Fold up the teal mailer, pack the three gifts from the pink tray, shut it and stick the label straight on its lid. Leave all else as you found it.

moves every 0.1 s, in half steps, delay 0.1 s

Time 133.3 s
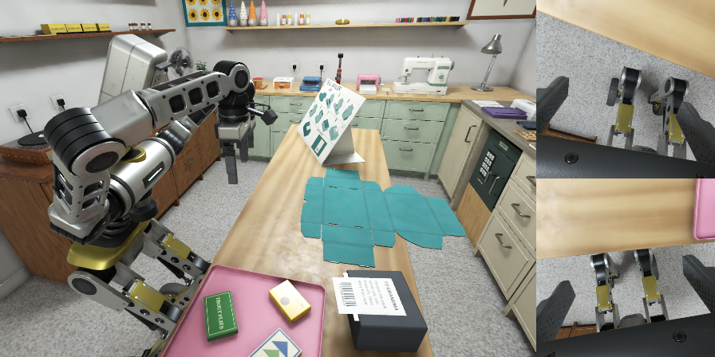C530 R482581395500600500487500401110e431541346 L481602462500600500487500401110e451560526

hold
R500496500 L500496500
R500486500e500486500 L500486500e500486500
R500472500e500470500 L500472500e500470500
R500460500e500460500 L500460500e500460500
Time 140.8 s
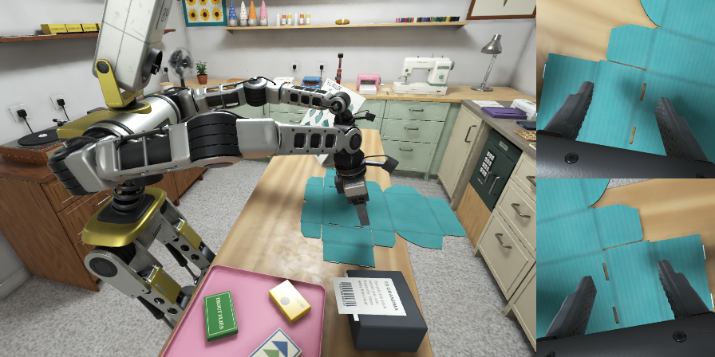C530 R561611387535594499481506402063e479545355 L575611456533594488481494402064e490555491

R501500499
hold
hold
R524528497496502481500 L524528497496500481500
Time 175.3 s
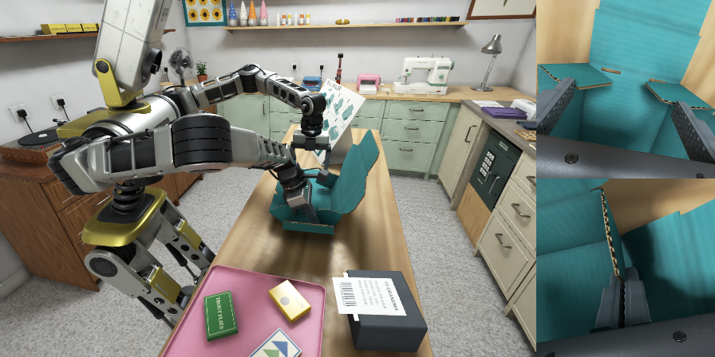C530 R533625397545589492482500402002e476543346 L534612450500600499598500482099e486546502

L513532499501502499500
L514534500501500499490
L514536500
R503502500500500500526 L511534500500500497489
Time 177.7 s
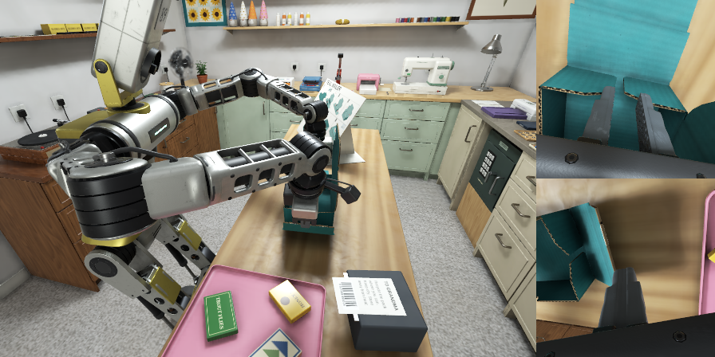C530 R521605370506595530483531406000e458546315 L538617448504600499598496482023e487549500

hold
hold
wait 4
R507506502
R510506502e501492504
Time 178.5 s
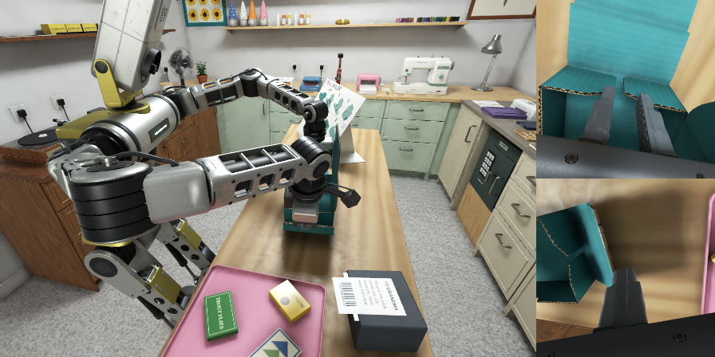C530 R521605370506595531483531407000e458547315 L538617448504600499598496482023e487549500

Re501492504
hold
hold
R504510502
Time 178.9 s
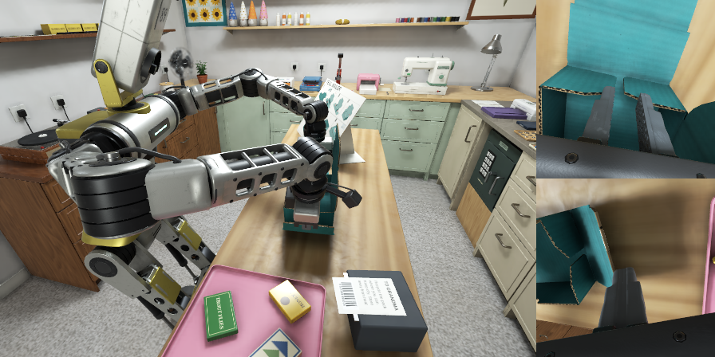C530 R522606370506595531483531407000e458546316 L538617448504600499598496482023e487549500

R504546510507500499500
R504576521514500498500
R507552540516500499500
R512504557514500498520
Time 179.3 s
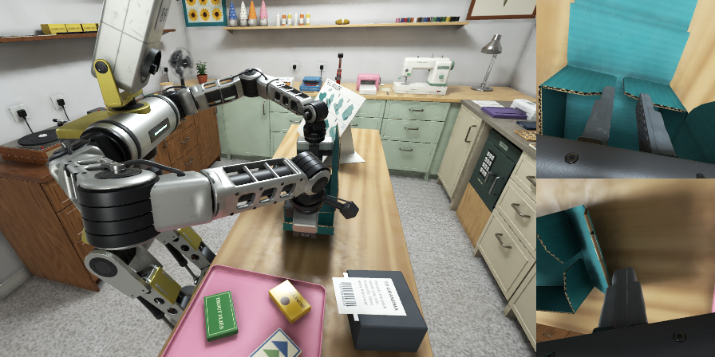C530 R522614372507593536483536408000e459551315 L538617448504600499598496482023e487549500

R514476556510500499500
R511474547507500499540
R513482543507500499525
R513492546508500500513
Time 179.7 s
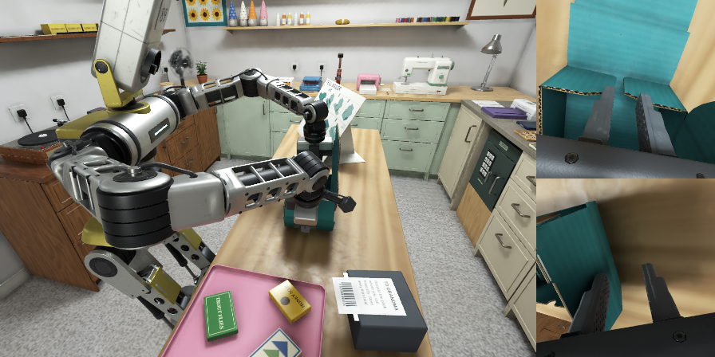C530 R524612383508590543484544411042e462552318 L538617448504600499598496482023e487549500

R512506549510500499500e518504519
R512514551509500497500e518502522
R512524551501500501500
R514530550493500501493
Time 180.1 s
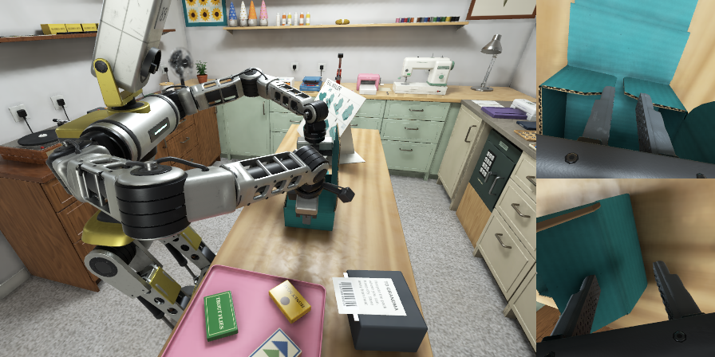C530 R526611393510587548484549414055e466552322 L538617448504600499598496482023e487549500

R520532536478506491500
R523536516463512477494
R530532502456516465500
R534530493455516457492
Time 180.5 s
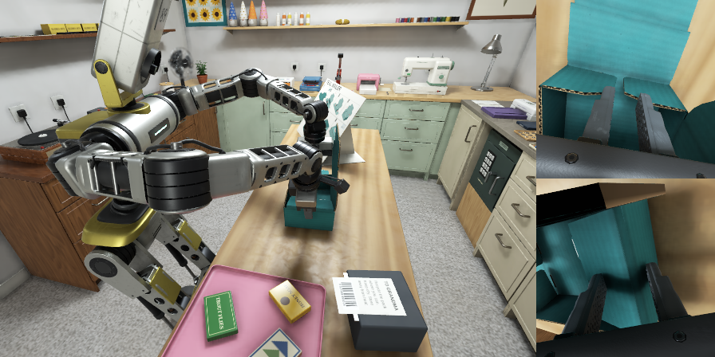C530 R529617401518592534484537408042e471548332 L538617448504600499598496482023e487549500

R536530486455514455500e516458567
R534528487455510455495e520488563
R530520483459506459500e520514545
R525516480466502466478e516522529
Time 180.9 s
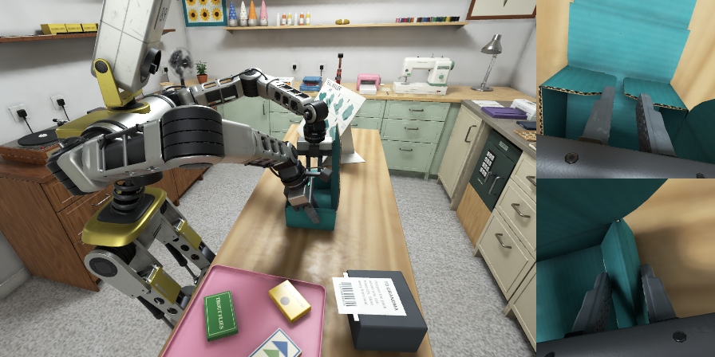C530 R535622399549587500482510402030e475540345 L538617448504600499598496482023e487549500

R519510485481500480500
R512508495492502491500
hold
hold
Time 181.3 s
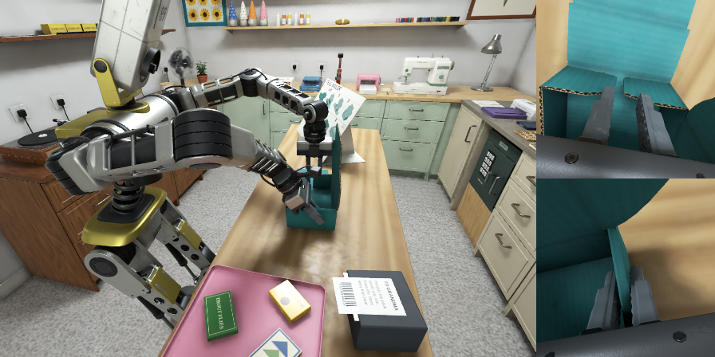C530 R537623396563577488483498401011e477542348 L538617448504600499598495482024e487549500

R509512497
R509514497
R509524497
R509536497e508530503
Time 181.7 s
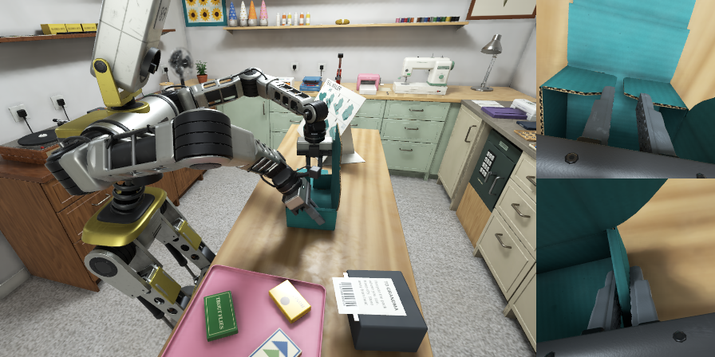C530 R537623396563577488483498401010e477542348 L538617448504600499598495482024e487549500

R507546499e510542499
R504550499e510540502
R504550499
R504552499
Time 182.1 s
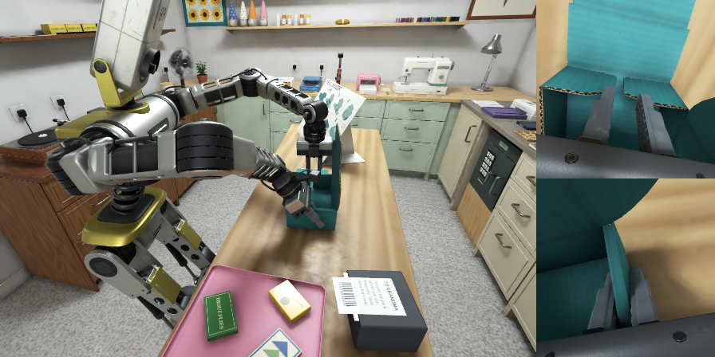C530 R538626396564576488483499401010e478547347 L538617448505600499598495482024e487549500

R504550499
hold
hold
R506526500497502500500 L500518503
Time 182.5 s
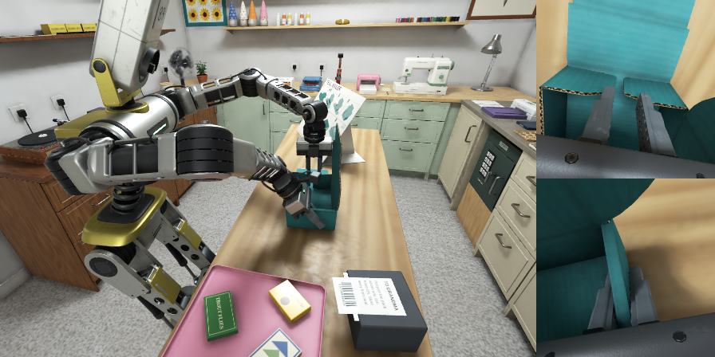C530 R538627396563577488483499401010e478548347 L538617448505600499598495482024e487549500

R506506500500500500500 L500500500
R507500502 L501478499
L501460499500504503519
L500450500499526501500
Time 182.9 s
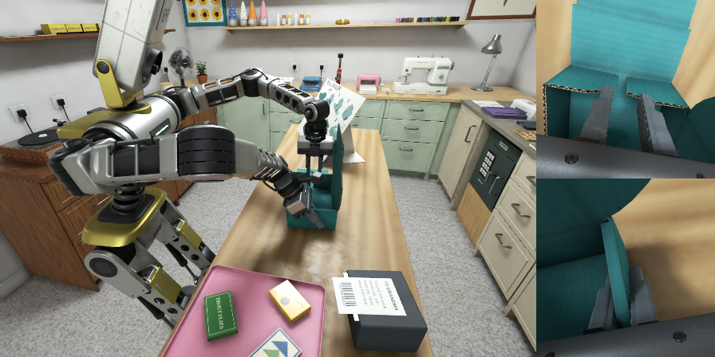C530 R538627396562578490484499401009e477547346 L538615448502600500598498482026e487549499

R500502497 L499456501499552501500
R499502493 L500472511497574500500
R496504484 L498488521497586500500
R494504479 L498502527497590500500e491504525
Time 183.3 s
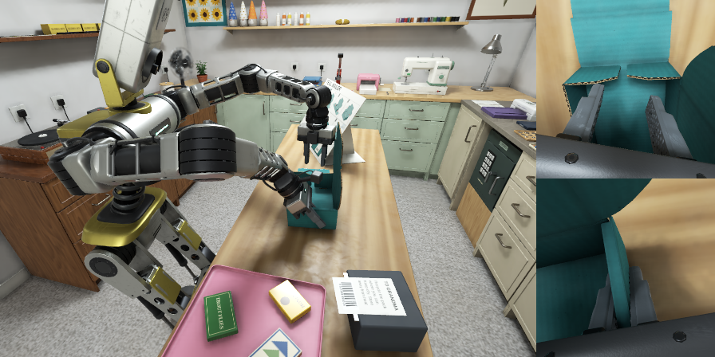C530 R538626396562577489484499401009e478547346 L538605449502600498586498449044e486546501

R490504474 L496508531496590498500
R486504467 L494516538497590497500
R484504460 L494526546497588497500
R482504454 L493534551496588498500
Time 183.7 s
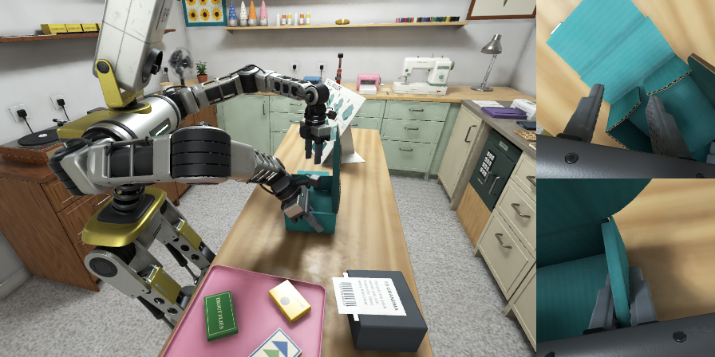C530 R536626391562577489483499401009e476546341 L537607456500600495536495407044e484548508

R480504453499500499500e482506457 L494536549497582497500
R487504468e487508468 L495524530497550497500
Re495508486 L498508510499518499500
R499504496499500499500
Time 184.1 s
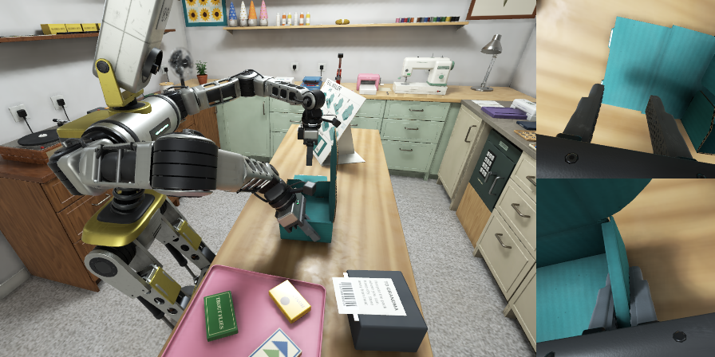C530 R532626383563577489483499401009e472546333 L536613465499600492482492402044e481553515

L500502500
R500506497 L500506500
R501508499 L501530501
R503512500 L506558503500498500500
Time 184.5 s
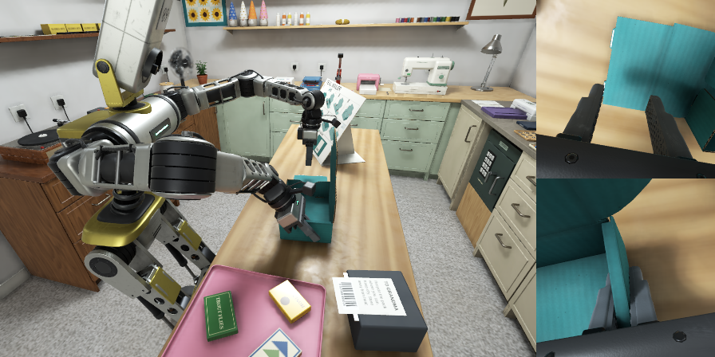C530 R532626383563577489483499401009e472547333 L536613466499600492481492402044e481553516

R504516502 L507568504
R504518502 L506564503500498500500
R504516502 L504552502
L503538500
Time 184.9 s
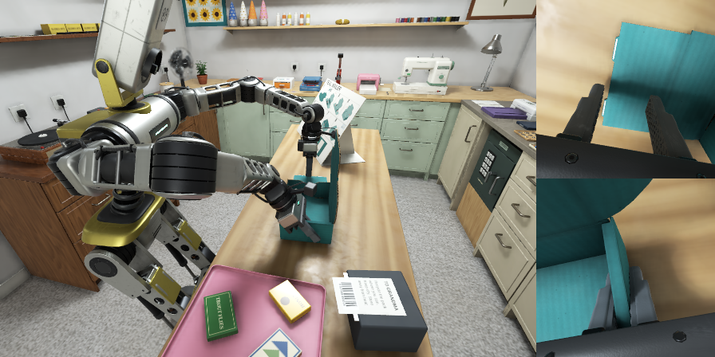C530 R532627383562578489483499401009e472547333 L537626466499600492482492402044e482559515

L501520499
L502508496
L499508487
L498506477
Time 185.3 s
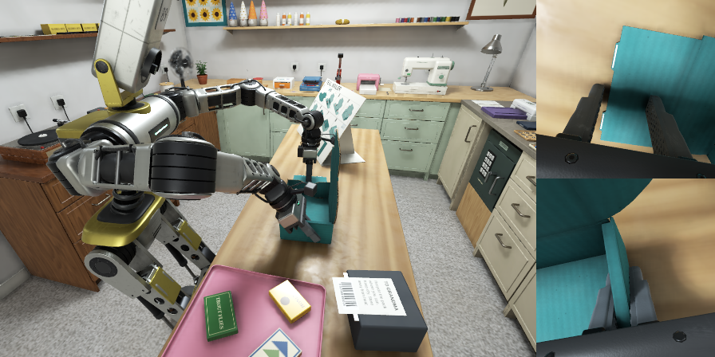C530 R532627383562578489483499401009e472547334 L537630466499600493482493402044e483561514

hold
L498502486e502492496
L498488486493500501500
L498474483490502504500
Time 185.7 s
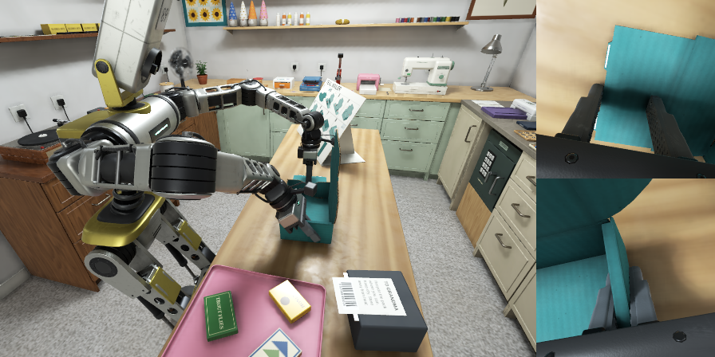C530 R532627383562578489483499401009e472547333 L537630465499600494483494402045e483560513

L498460474489502502500
L496456466487502501500
L493458454486502502500
L493470457487502504500
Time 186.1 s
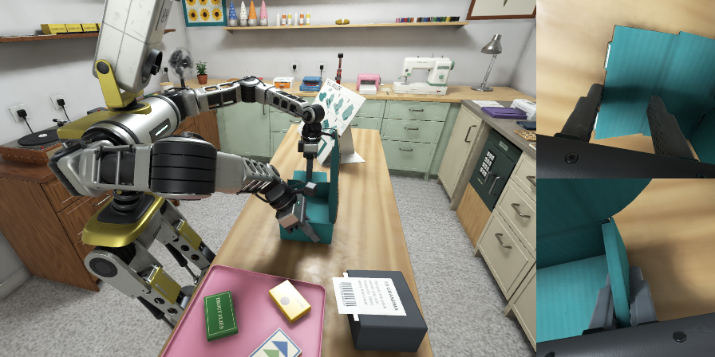C530 R532627383562578489483499401009e472547333 L537623463499599490483490402046e483558514

L500508497496502501500
L507544540506502500500
L507562540508500500500
L504556519506500500500
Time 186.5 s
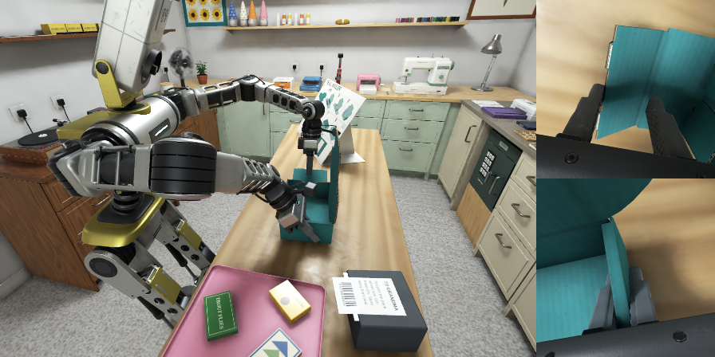C530 R532627383562578489483499401009e472547333 L537623464498599489482489402044e482558514

L499534493503500500500
L499510479
L498488477496500501500
L497472476489502502500
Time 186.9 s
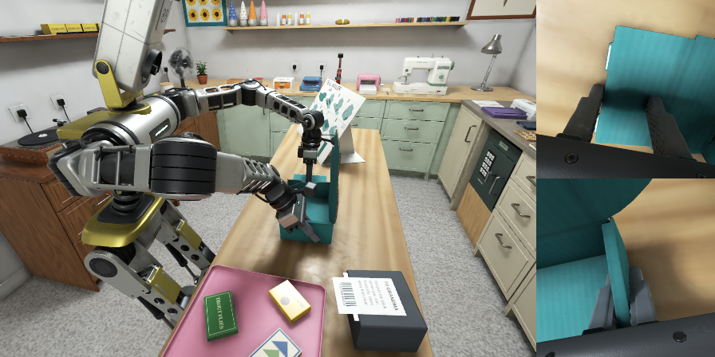C530 R532627383562578489483499401009e472547333 L537630465499600493483493402045e483561513

L496464466483502502500
L493466457480502502484
L493480457479502504500
L495498469481502504460
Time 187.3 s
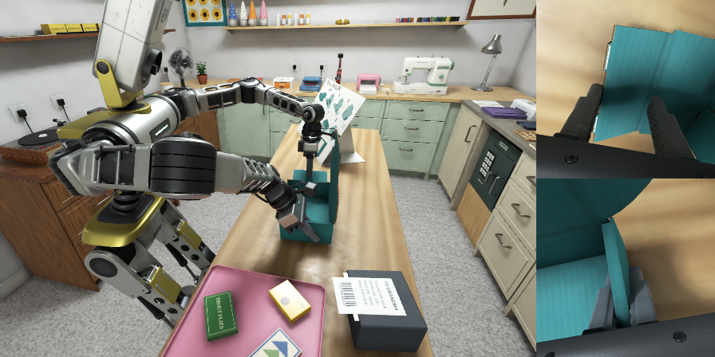C530 R532627383562578489483499401009e472547333 L536623461498599485483484403041e482559515

L500504486
L501504499496500501500
hold
L501502501
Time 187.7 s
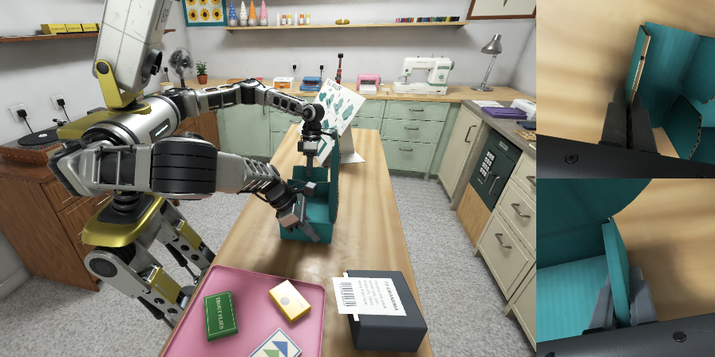C530 R532627383562578489483499401009e472547334 L535622457496597476483476404002e482561515

L501496501
L501488499503502500500
L500470492510502499500
L499450482517502498500e511458473
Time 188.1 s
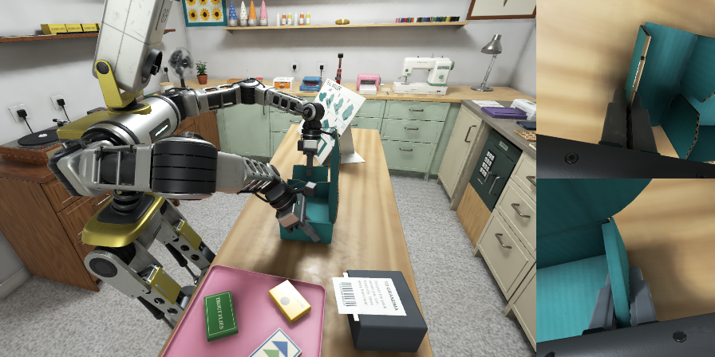C530 R532627384562578489483499401009e472547334 L535621457496597476483475405002e482560515

L494438464520502498500
L492440447521502496500
L491452437523502498500
L491466437521502496500
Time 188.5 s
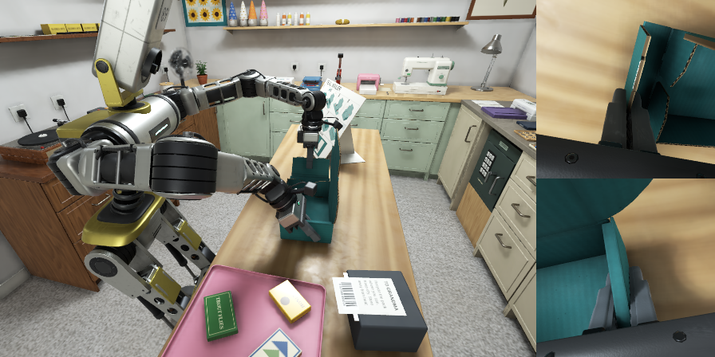C530 R532627384562578489484500401009e472547333 L534609450499599490483490402002e485551507

L493482457513502499500
L498494480503502500524
L500500494
hold
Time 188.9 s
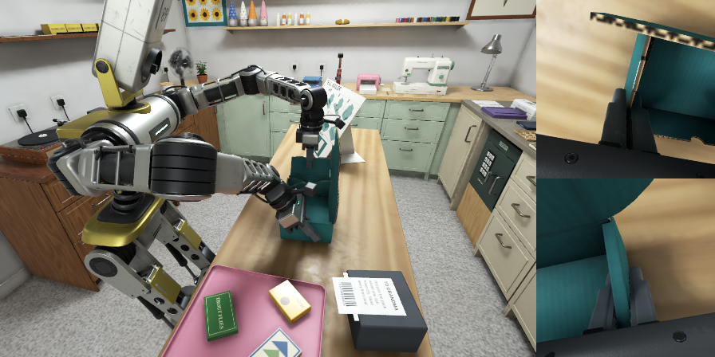C530 R532627384562577490484500401009e472547333 L533604441500600501483501401002e488547497

hold
hold
hold
hold
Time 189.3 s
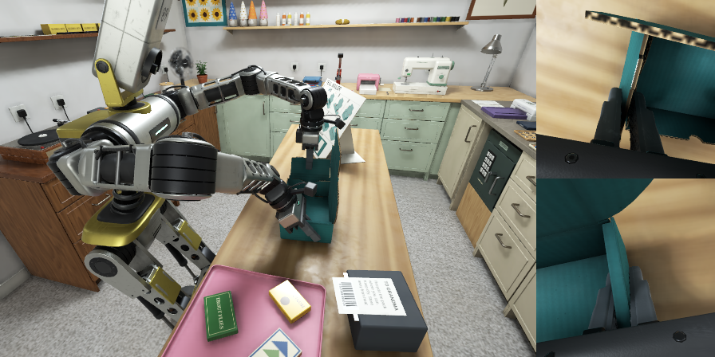C530 R532627384562578490484500401009e472547333 L532604440500600500483500402025e488547497

hold
L501496501499500501500
L503466509493500501500
L506440521486500502500
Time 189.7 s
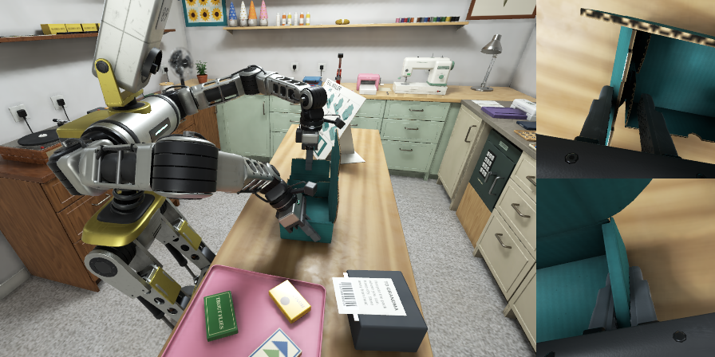C530 R532627384562578489484499401009e472547334 L532604440500600500482500402026e488547497

L512460557479500504500
L518500590473500506474
L519544603467500506500e466544592
L517564594467500506500e465550579
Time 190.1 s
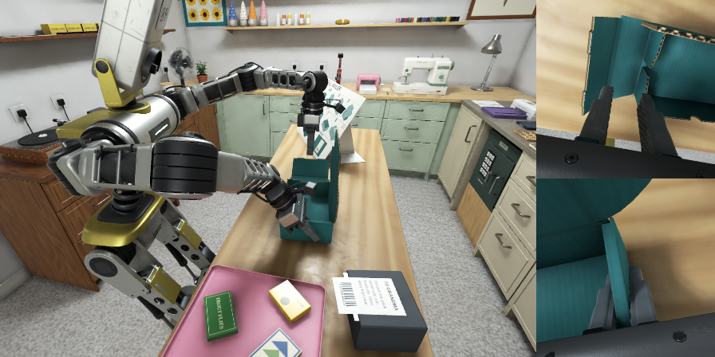C530 R532627384562578489484499401009e472547334 L534597452497599485482485403018e483548509

L509548557480500505500
L505518520
hold
hold
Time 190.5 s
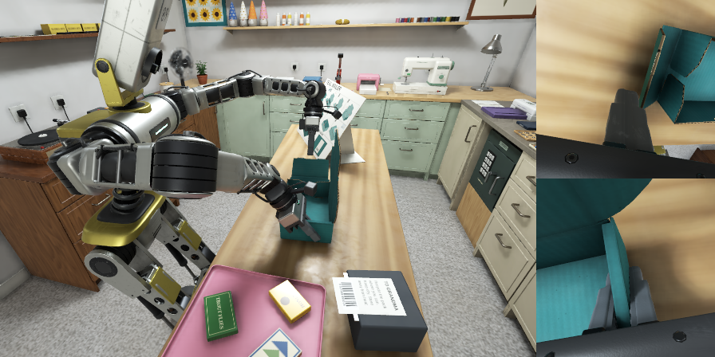C530 R532627384562578489484499401009e472547334 L537605465494595469483469407000e479555520

hold
hold
L500546486493500501500
L498582472486500502500
L494556456483500502500
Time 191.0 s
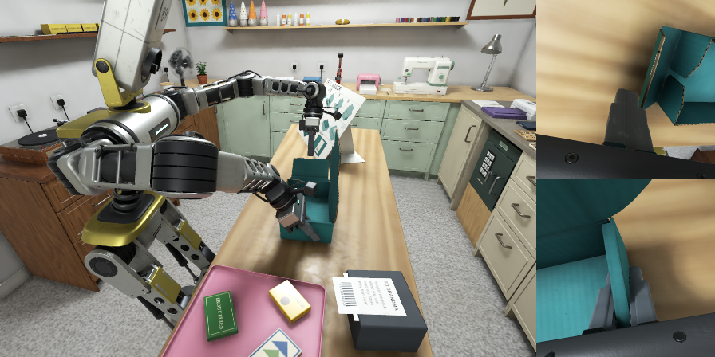C530 R532627384562578489484499401009e472547334 L537609464494595468483467407000e479556520

L492502445486500502520
L492474445490500501500
L493474452493500501536
L494480456493500501500
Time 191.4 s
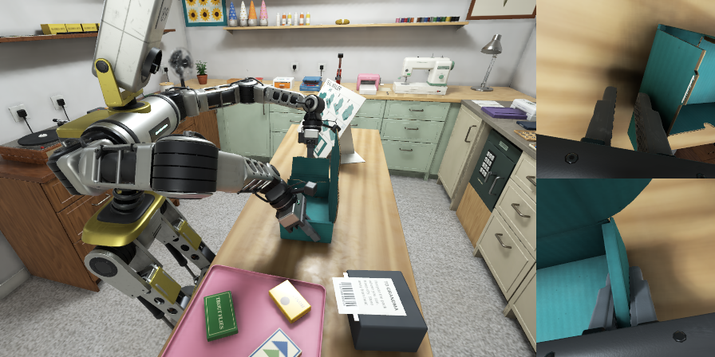C530 R532627384562578489484499401009e472547334 L535613454493591458484458411020e480561518

L494490456491500503510
L493502452491500503500
L493514449491500503500e508506485
L493522446497500500500
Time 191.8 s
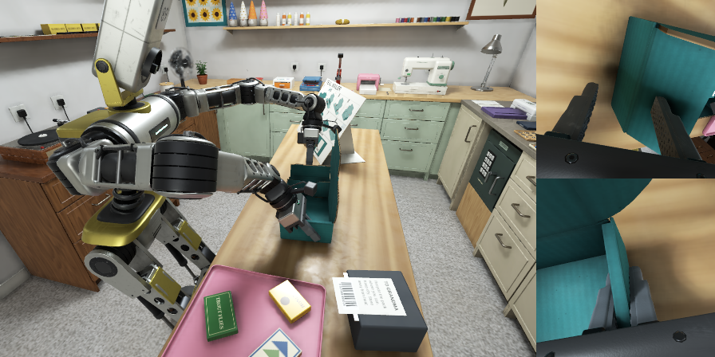C530 R532627384562578489483499401009e472547334 L533611444492588453485453413055e482561515

L495530450507498496493
L503532462518494484500
L516534479528488468494
L527532491530484453500
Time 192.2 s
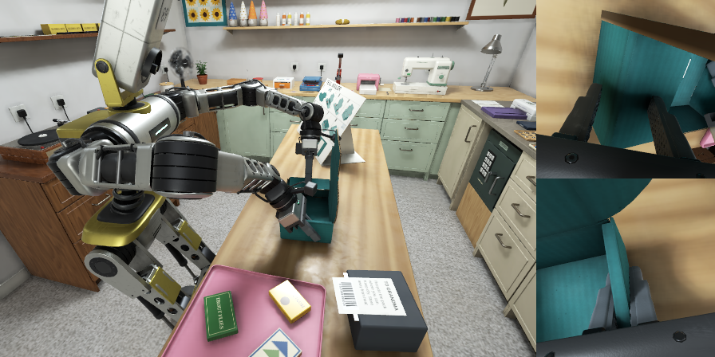C530 R532627384562578489483499401009e472547334 L532616434497590457484457411048e485561510

L533528500530484444492
L534526501527488442500
L535522500525492441496
L532520505524496447500
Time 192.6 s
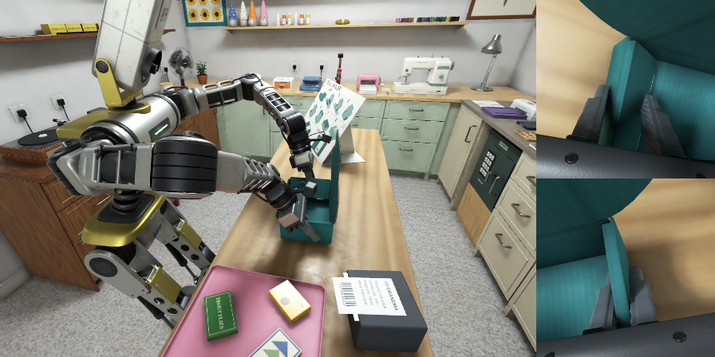C530 R532627383562578488483499401009e472547334 L537621433537591479483484403034e486554507

L529516511520498457490
L518510511511500473477
L512508510
L507510502
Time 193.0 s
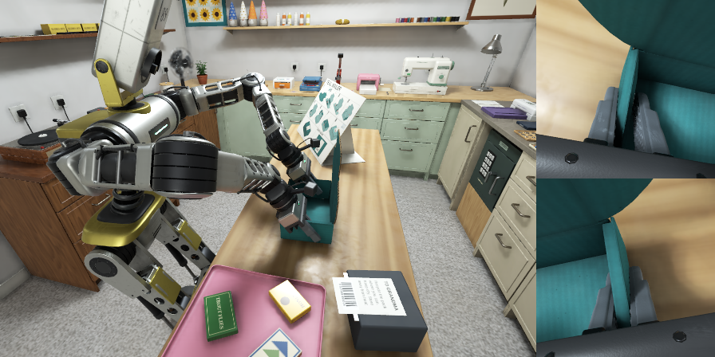C530 R533627383562578488482499402009e473547334 L542623434563577490482502402013e487554503

L507514502
L507524502
L506534500
L506544500
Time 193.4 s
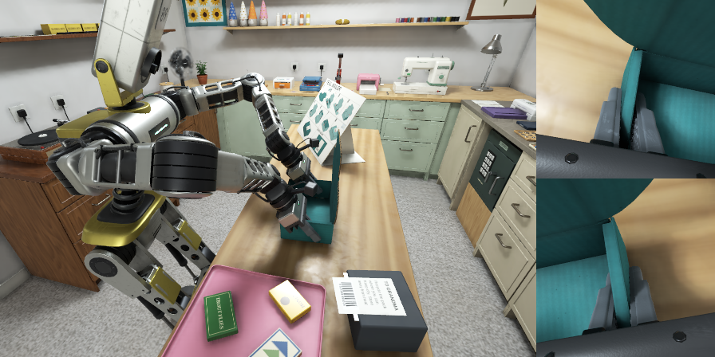C530 R533627383562578488482499402009e473547334 L542624435564576489481502402010e487554504

L503550500
L503550500506498503500
L503554500
hold
